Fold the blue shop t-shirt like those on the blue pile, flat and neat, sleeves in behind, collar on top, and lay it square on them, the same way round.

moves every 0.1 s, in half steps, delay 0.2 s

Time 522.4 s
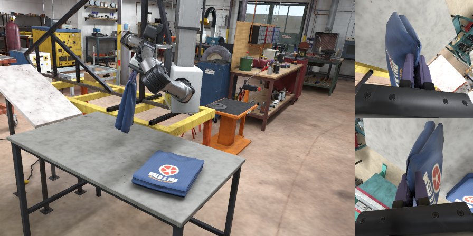C519 R438582681458591495590542513008e414539752 L445582632458591494410458488007e489564560

B500500588
B500500588
B500500587
B500500586
B500500585
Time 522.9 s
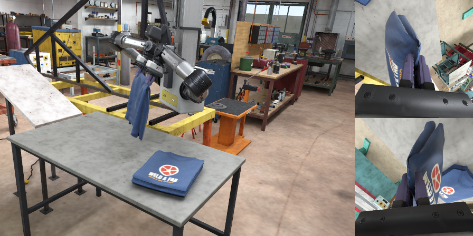C519 R449582658462591482581542540008e403539718 L471582614462591481419458460006e536564560

B500500583
B500500581
B500500578
B500500574
B500500570
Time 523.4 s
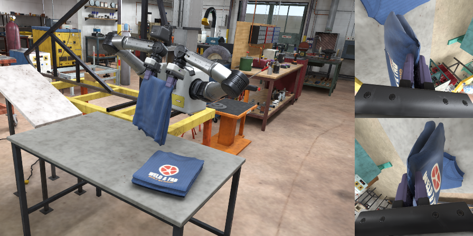C519 R466582641469591471565542563008e404539684 L500582605470591470435458437006e578564573

B500500565
B500500561
B500500556
B500500551
B500500546
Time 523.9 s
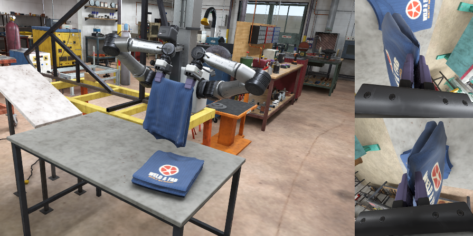C519 R482582631477591465549542576008e411539659 L523582605477591464451458424006e606564592

B500500540
B500500533
B500500527
B500500521
B500500515
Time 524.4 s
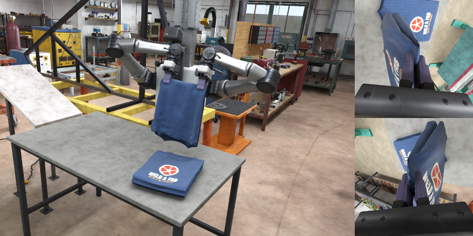C519 R492582628482591462538542582008e418539645 L537582607483591461462458418006e621564606

B500500508
hold
hold
hold
hold
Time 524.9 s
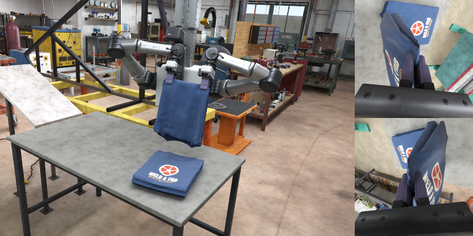C519 R494582627483591461535542583008e420539643 L539582608484591461465458417006e623564609

hold
hold
hold
hold
hold
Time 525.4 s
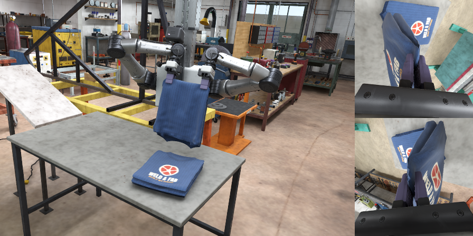C519 R494582627483591461535542583008e420539643 L539582608484591461465458417006e623564609

hold
hold
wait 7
B500500508
B500500519
B500500525
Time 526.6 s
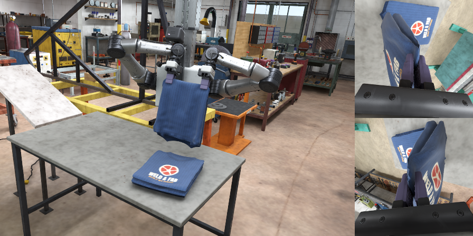C519 R494582627483591461535542584008e420539642 L540582608484591461465458417006e624564610

B500500517
hold
hold
hold
hold
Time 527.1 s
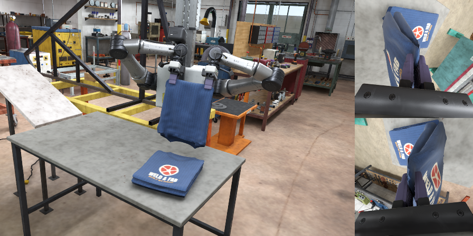C519 R498582626485591460531542585008e423539638 L545582609486591460469458415006e628564615

hold
hold
hold
hold
R500504500 L500504500
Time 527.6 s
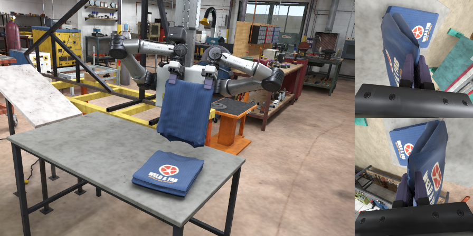C519 R498582626485591460531542585008e423539638 L544582609486591460469458415006e628564615

R500508500 L500508500
R500514500502500499500 L502514499502500499500
R498522501 L502520499
R497530499504500499500 L501530497504500499500
R497536499 L501536497
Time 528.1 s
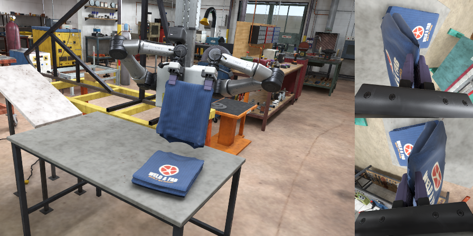C519 R498584626486591461531542585008e423541637 L545584609486591461469458415006e629565615

R496540495504500499500 L500540494504500499500
R496542493506498498500 L499542492506500500500
R493542485506498498500 L497542484506500500500
R491540480506500498500 L495540478506498498500
R491538471506500498500 L491540471506498498500
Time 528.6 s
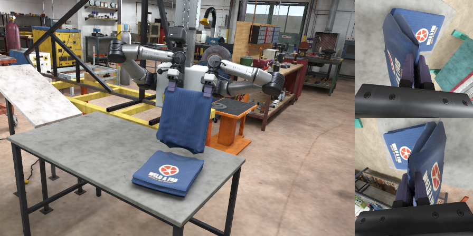C519 R497594625487593464531538587008e422547633 L545594608487593465468462413006e630571613

R490538468506500498500 L488538468506500498500
R488536464506500498500 L487536466506500498500
R486536464506500498500 L486536464506500498500
R487534466506498498500 L486534464506500498500e487510487
R487534466506498498500 L487532466506500498500e487510487
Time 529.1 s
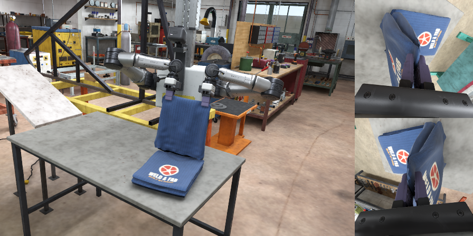C519 R494605617489594469533533589008e418557629 L542605600489595469468467411006e627577609

R489532466506500498500 L490532468506500498500
R489532466506500498500 L490534468506500498500
R487530466505500496500 L489532466506500498500
R487532466508500498500 L486530464506500498500
R487532466508500498500 L486530464506500498500
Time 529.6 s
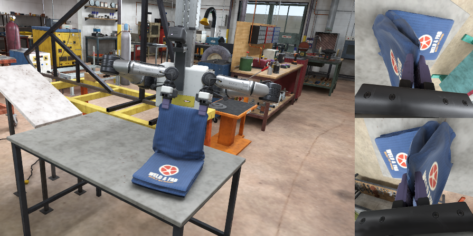C519 R491613608491596474533527590008e414565627 L539614591490596475467473410006e623581605

R489530466506500498500 L488530464505500496500
R486528464506500498500e491520499 L488530464508498498500
R486528463506498498500 L488528464508498498500
R486526463507498496500 L486526463506500498500
R488526462508500498500 L486526463506500498500
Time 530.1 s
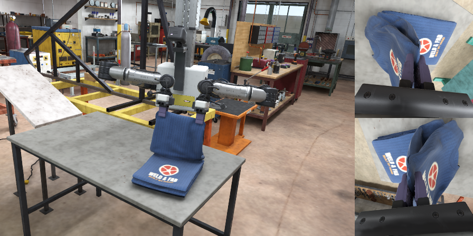C519 R488621599492598480534521592008e411572626 L535622581493598481467479408006e618586601

R488524464506500498500 L486524464506500498500
R490520468504500499500 L490520468504500499500
R490516476504500499500 L492514475504500499500
R492512482504500499500 L494512481
R496508487 L496508487502500499500
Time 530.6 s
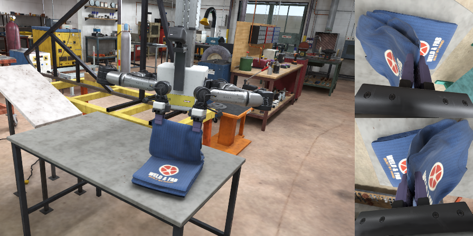C519 R484628589494599485534516593008e410578625 L532628572494599485466484407006e613589598

R497504490 L497506490e497494499
Le500492500
hold
R500500500502500499500
hold
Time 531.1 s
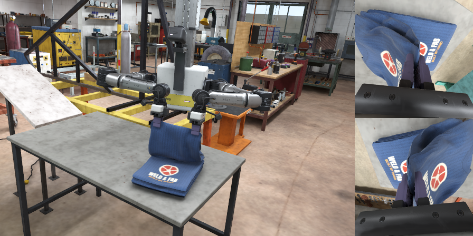C519 R483629587495599486534515593008e410578625 L531629569495599487466486407006e612588597

hold
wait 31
R499500498 L499500498502500499500
R499502496 L499502496
R497504490502500499500 L497504490502500499500
R496508487504500499500 L496508487503500497500
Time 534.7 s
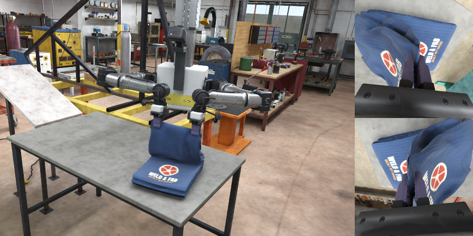C519 R483629587495599487534514593008e410579625 L531629569495599487466486407006e611588597

R494510481506500498500 L494510481
R491514478506500498500 L493514477504500499500
R489516472505500496500 L491516471506500498500
R488518470505500496500 L488520470508500498500
R488520468508500498500 L488520468508500498500
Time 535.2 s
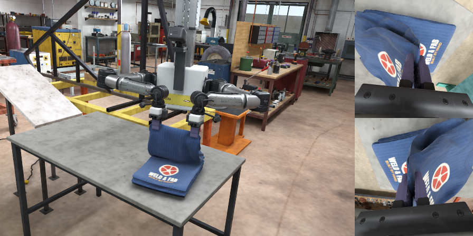C519 R482632582497600491534510593008e411582624 L529632565496599490466490407006e607590595

R490522468508498498500 L490522468508498498500
R490524468508498498500 L490522468508498498500
R488524468508500498500 L490524468508500498500
R488524468508500498500e511512494 L488524470508500498500
R488524470508500498500 L490524470508500498500
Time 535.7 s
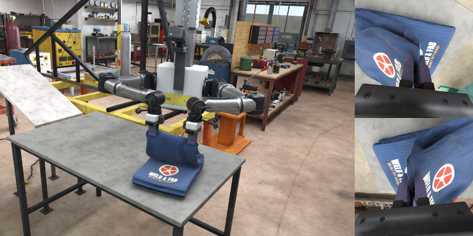C519 R479638574499600497534503594008e413587622 L526638556499600497466497406006e600593592

R491524471508500498500 L490524470506500498500
R491524471508500498500 L490524470506500498500
R490524470506500498500 L488526470505500496500
R488526470506500498500 L489526472505500496500
R489528472 L489526472506500498500e466506492
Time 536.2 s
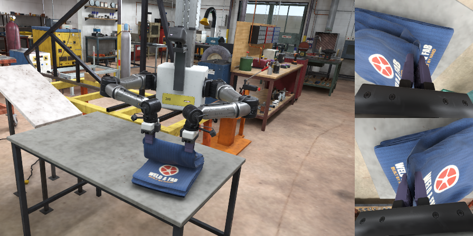C519 R476645566501600504534495594008e417592620 L523645548501600504466504406006e591597589

R489528472503500497500 L491528471
R491528471503500497500 L491528471504500499500
R491528471506500498500 L491530471504500499500
R491530473 L491530471504500499500
R491532473504500499500 L491530473504500499500
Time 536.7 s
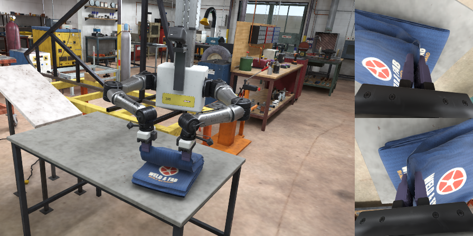C519 R473652558504600508534491594008e422598618 L520652541503600509466509406006e582600587

R490532474504500499500 L490532476506500498500
R490532476506500498500 L490534476
R491532478 L492532475503500497500
R493532477504500499500 L493532477503500497500
R493534477 L493534479
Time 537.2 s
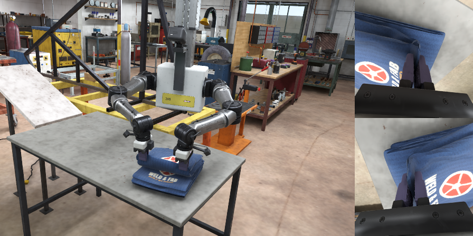C519 R470660551505599513534486593008e429604616 L518660534504599512466513407006e571605587

R494532481504500499500 L493532479502500499500
R494530483 L494530483
R495526485502500499500 L494526487502500499500
R496522489 L496522489502500499500
R498518492 L498518492
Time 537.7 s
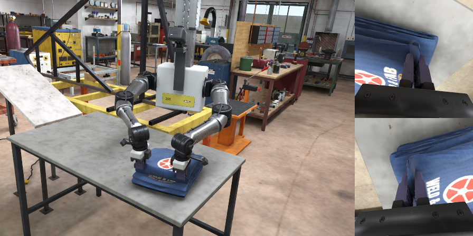C519 R469669546506599516534483593008e438610614 L516669529505599515466516407006e560610588

R496512495500500500500 L498512494
R497510497 L499508496
hold
hold
hold
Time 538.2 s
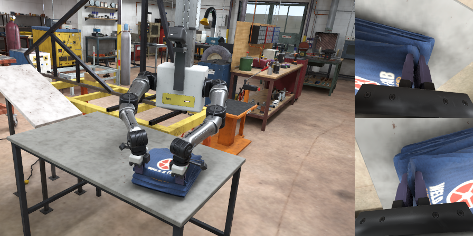C519 R468672545506598517534482592008e442611614 L516672528506599516466517407007e555612588

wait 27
R498504501498500501507 L500502500500500500509
R497504499 L499500498
R497500497496500501515 L497498499498500501516
R499500496 L499496496496500501500
R499496496496500501511 L498496494494500502521
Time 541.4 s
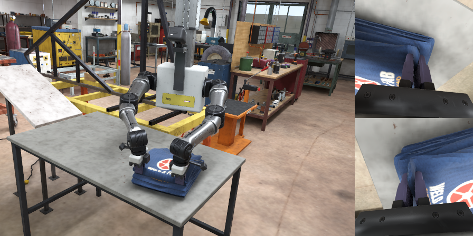C519 R468672544506599516534483593017e442611614 L515672527506599516466517408007e555612588

R498496494494500502500 L498496494494500502500
R498496494494500502500 L498496494494500502500
R498496494494500502500 L498496492494500502500
R498498492494500502500 L498498492494500502500
R497500490492500502500 L498500492492500502500
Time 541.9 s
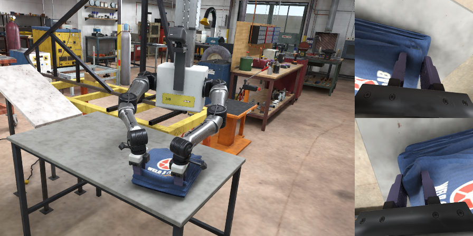C519 R468671543504599511534488593028e440610614 L515671526504599511466512407028e557611588

R497500490492500502500 L497500490492500502500
R496500489490500503500 L496500489492500502500
R494500487490500503497e496490499 L494500487490500503500
R494500487490500503509 L494502487490500503500
R496500487490500503500 L496502487490500503500
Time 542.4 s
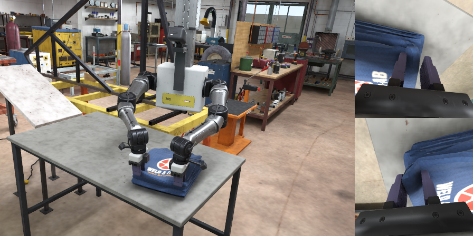C519 R466671540502600504534496594028e439609614 L514670523502600504466505406028e558611588

R496502489490500503500 L496502489491500505500
R496502489492500502500 L496502489491500505500
R496502489492500502500 L496502489492500502500
R496504489493500504500 L496502489492500502500
R497504490493500504500 L497504490492500502500
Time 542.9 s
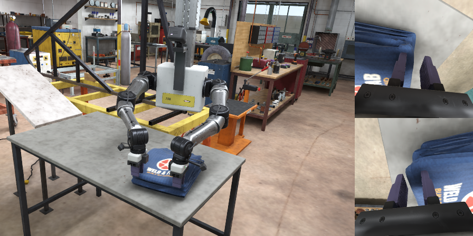C519 R465671537499600496534504594027e438608614 L513671520499600496466496406028e559611588

R499504492492500502500 L497504490492500502500
R498504492494500502500 L498504492494500502500
R496504493494500502500 L498506492494500502500
R498506492494500502500 L498506492494500502500
hold
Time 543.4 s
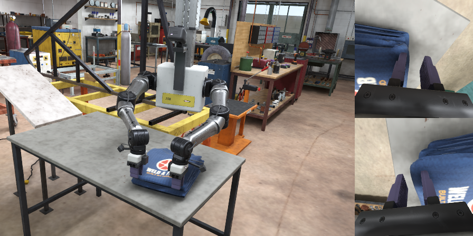C519 R464672535497599490534510593027e438609614 L512672518497599490466490407028e560612588

R499498498496500501500 L499498498496500501500
R499492498 L499492498e510488499
R497486499 L500486500
R500484500498500501500 L500482500498500501500
R501480502 L501482502
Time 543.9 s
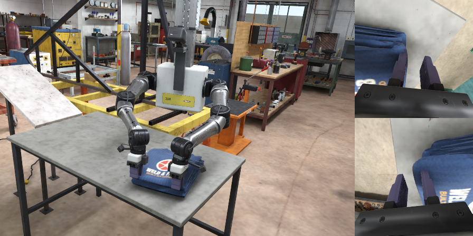C519 R464671534496599488534513593027e437608614 L512671517496599488466487407028e561610587

R501480504498500501500 L501480504498500501500
R502478506498500501500 L502478506498500501500
R503478510498500501500 L503476510
R504476511498500501500 L504476513498500501500
R505474515498500501500e478476503 L505476515
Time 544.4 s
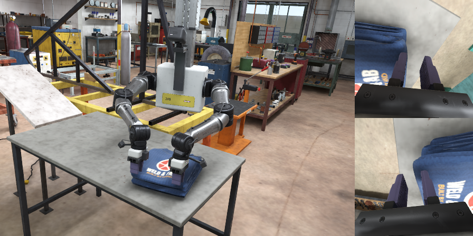C519 R465665536495599486534515593027e433605615 L512665518495599486466485407028e566607587

R506472519498500501500e476474504 L506474517499500503500
R506472519e475474508 L508472518499500503500
R509470520498500501500 L509470520498500501500
R509472520 L507470521
R505480515 L505480515
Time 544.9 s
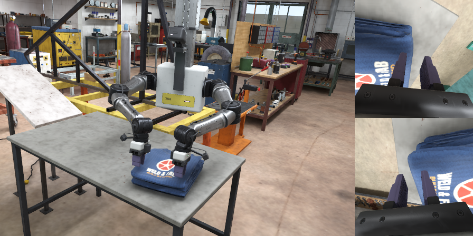C519 R466658540494599484534517592027e427598616 L514658523494599484466483407028e575603587

hold
hold
hold
R499500503 L503500501
R496498506500500500504 L505498503500500500504
R491496511 L512496505
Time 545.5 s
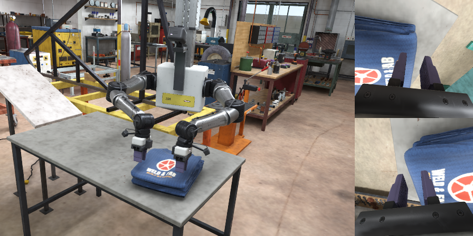C519 R467656542494598484534517592027e425596617 L515656525494599484466483407028e578601587

R489494518502500499509 L519494507502500499509
R485492524 L526492510
R481490531504500499509 L534490514502500499506
R479490538 L539490517504500499500
R477490541504500499506 L542490518504500499506e545486511
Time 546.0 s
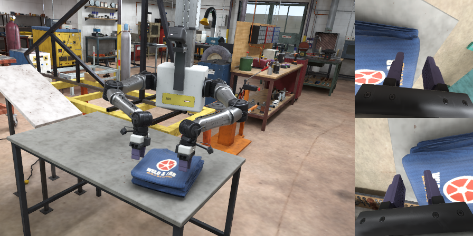C519 R464654548494599485534516593041e418595619 L520654527495599485466484407042e584600588

R478492543504500499500 L540490521504500499500
R481492544504500499506e461482521 L541490523504500499506
R481492544504500499500 L540492525504500499500
R481492544504500499506 L538494526504500499506
R483496545504500499500 L536496528504500499500
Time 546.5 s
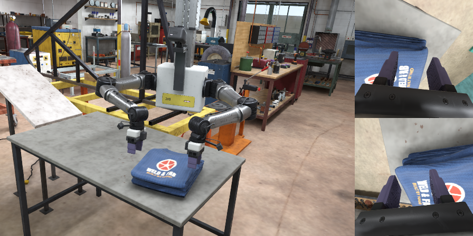C519 R458651559496599487534513593053e407591625 L531651533496599488466487407054e596598590

R485498545504500499504 L534498529504500499504
R487500544506500498500 L533498531504500499500
R489500545506500498505 L531498532504500499505
R491500545 L531500532504500499500
R490500547504500499505 L532502534504500499505e535494516
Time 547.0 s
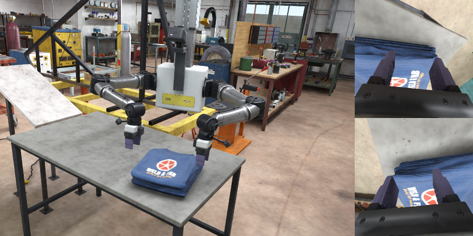C519 R455651571497600491534509593069e398590631 L540651541497600491466490407069e606597594

R492502547504500499500 L530502534504500499500e535494518
R493502549504500499504 L530500534504500499504e533494517
R494502548504500499500 L530502534506500498500
R495502550506500498505 L531502536506500498505
R497504549 L531504536
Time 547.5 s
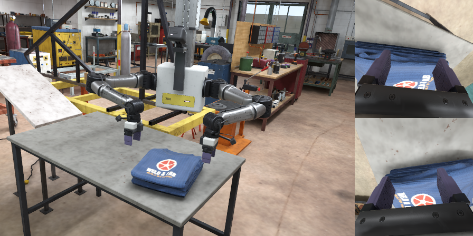C519 R453651584498600494534507594078e391590637 L548651550498600494466494406078e616596599

R499504549504500499505 L531504536504500499504
R499504551506500498500e483494518 L529504539504500499500
R501504550506500498503 L529504537504500499504
R502504546 L526506536504500499500
R503506541502500499500 L523506533504500499500
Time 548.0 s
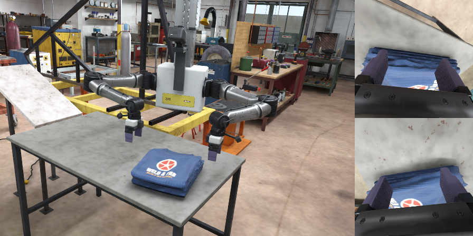C519 R452652597499600498534502594091e386589642 L556652559499600497466497406091e625597605

R503506535504500499500 L519506527
R502504527504500499503 L513504521502500499503
R501502516 L508502512
R501502510 L504500507502500499500
L503500503
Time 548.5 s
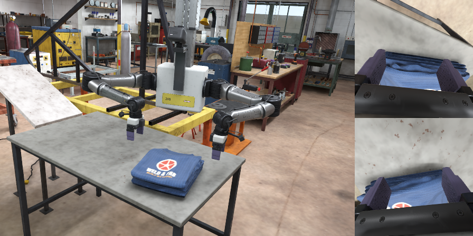C519 R453653605500600500534500594094e383590645 L561653566500600499466499406094e630597609

hold
hold
hold
R502504499
R506506498500500500492
R510512497
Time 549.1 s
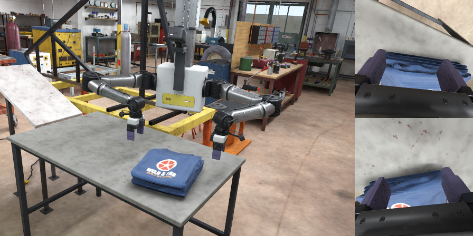C519 R453653606500600500534500594094e383591644 L561653566500600500466500406094e630597609

R513518496500500500484
R515526495
R517528494500500500476
R517530494
R515530493500500500468
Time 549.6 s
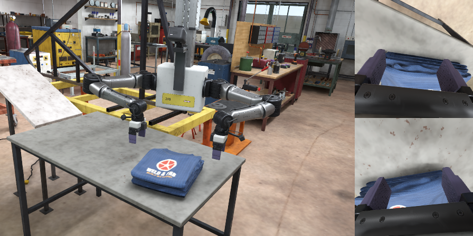C519 R457659604500600500534500594094e386594641 L561653566500600500466500406094e630597609

R513530494
R513530496500500500467
R511530496e515510487
R511532496500500500481
R508532498
